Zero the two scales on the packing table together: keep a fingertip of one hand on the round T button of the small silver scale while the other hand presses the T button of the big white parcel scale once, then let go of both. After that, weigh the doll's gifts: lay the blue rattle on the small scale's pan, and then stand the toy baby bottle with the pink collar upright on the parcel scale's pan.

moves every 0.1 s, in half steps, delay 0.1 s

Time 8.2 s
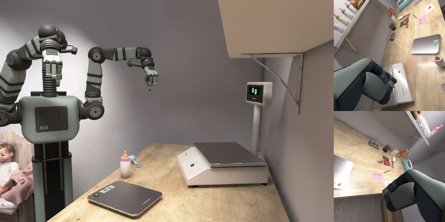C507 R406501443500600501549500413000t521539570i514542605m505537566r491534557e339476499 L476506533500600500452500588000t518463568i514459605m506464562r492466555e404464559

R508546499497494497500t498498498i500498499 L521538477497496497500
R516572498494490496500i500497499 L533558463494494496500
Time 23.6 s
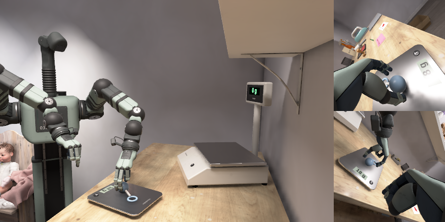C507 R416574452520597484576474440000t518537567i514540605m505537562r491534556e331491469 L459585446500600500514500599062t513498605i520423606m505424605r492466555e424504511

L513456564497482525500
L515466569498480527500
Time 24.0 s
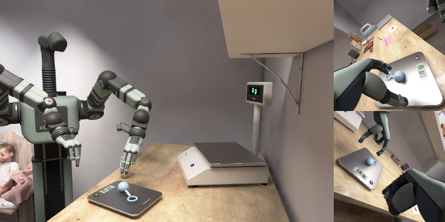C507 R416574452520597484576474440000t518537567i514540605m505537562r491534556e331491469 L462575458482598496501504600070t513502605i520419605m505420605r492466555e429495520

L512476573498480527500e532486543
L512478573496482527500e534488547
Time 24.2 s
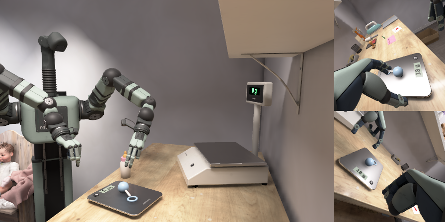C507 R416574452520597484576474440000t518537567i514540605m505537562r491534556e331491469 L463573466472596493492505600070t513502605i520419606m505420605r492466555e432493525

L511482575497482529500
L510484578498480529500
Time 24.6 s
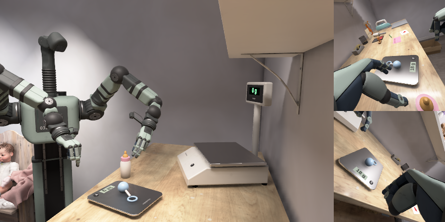C507 R416574452520597484576474440000t518537567i514540605m505537562r491534556e331491469 L465569483454587485477504597070t513502605i520419605m505420605r492466555e439489536

L495504562499484524500e528498549
L485512545499486520500e524500544
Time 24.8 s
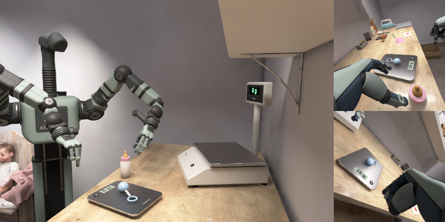C507 R416574452520597484576474440000t518537567i514540605m505537562r491534556e331491469 L466568491446582481469502595070t513502605i520419605m505420605r492466555e442488542

L487510522498492512500e515502526
L494502507e506504509
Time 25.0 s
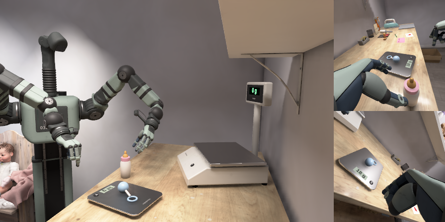C507 R416574452520597484576474440000t518537567i514540605m505537562r491534556e331491469 L464569496441577477464500593070t513502605i520419605m505420605r492466555e444488547

hold
hold
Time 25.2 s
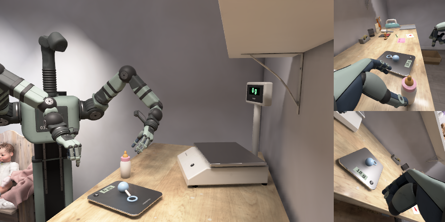C507 R416574452520597484576474440000t518537567i514540605m505537562r491534556e331491469 L464570496440576476463500593070t513502605i520419605m505420605r492466555e445488549

L481524495t500499500i500501500m500501500
L466548490t500496500i500504500m500504500
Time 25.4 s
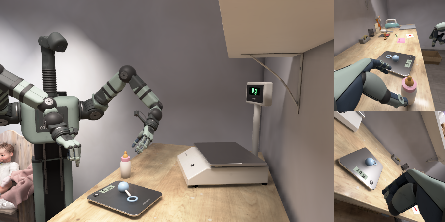C507 R416574452520597484576474440000t518537567i514540605m505537562r491534556e331491469 L464570496440576476463500593070t513502605i520419605m505420605r492466555e445488549

L463552487t500494501i499502500m500503500
L464546486t500500499m500501500
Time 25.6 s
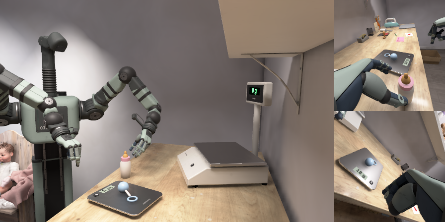C507 R416574452520597484576474440000t518537567i514540605m505537562r491534556e331491469 L461575495440576476463500593067t513501605i520421606m505421605r492466555e445490546

L463540489t500501500
L467536492t500493500i500505500m500505499r500500499
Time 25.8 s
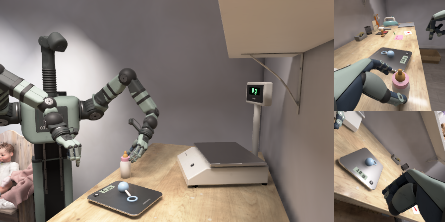C507 R416574452520597484576474440000t518537567i514540605m505537562r491534556e331491469 L457580493440576476463500593063t513498605i520422605m505422605r492466555e446492543

L479520496t500499500i500501500m500501500r500500501
L491506499t500496500i500502500m500502500r500500501
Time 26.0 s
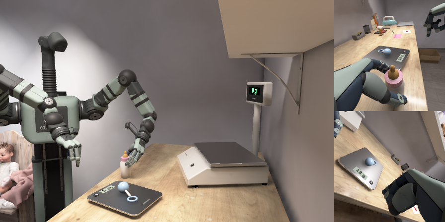C507 R416574452520597484576474440000t518537567i514540605m505537562r491534556e331491469 L454584492440576476463500593062t513498605i519423606m505423605r492466555e446494541

Lt500502500i500499500m500498501
Lt500500499i500501500m500502500
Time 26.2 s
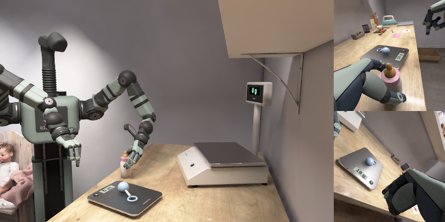C507 R416574452520597484576474440000t518537567i514540605m505537562r491534556e331491469 L453585492440576476463500593059t513496605i520424606m505425605r492466556e446495540

Lt500497500i500504500m500505500
Lt500493500i500508500m500509500
Lt500490500i500510500m500510500
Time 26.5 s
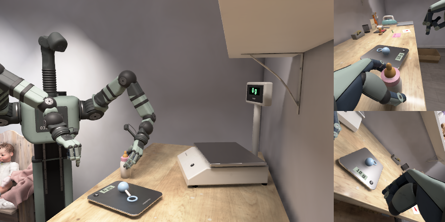C507 R416574452520597484576474440000t518537567i514540605m505537562r491534556e331491469 L453585492440576476463500593057t513495604i520425606m505426605r492466556e446495540

Lt500489500i500511500m500511500
Lt500499500i500501500m500502500
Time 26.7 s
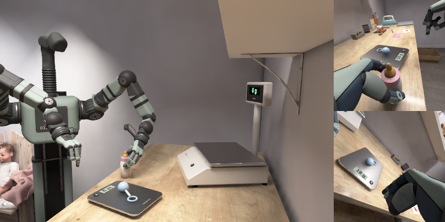C507 R416574452520597484576474440000t518537567i514540605m505537562r491534556e331491469 L453585492440576476463500593045t513490605i520432606m505432606r492466556e446495540

Lt500492499i500501499m500504498r500500498
Lt501482497i500505499m500508497
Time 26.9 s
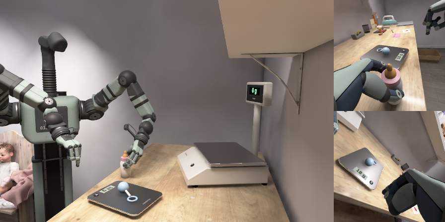C507 R416574452520597484576474440000t518537567i514540605m505537562r491534556e331491469 L453585492440576476463500593041t513489605i520436606m505434606r492466556e446495540

Lt501478496i499508499m500511497r500500497
hold
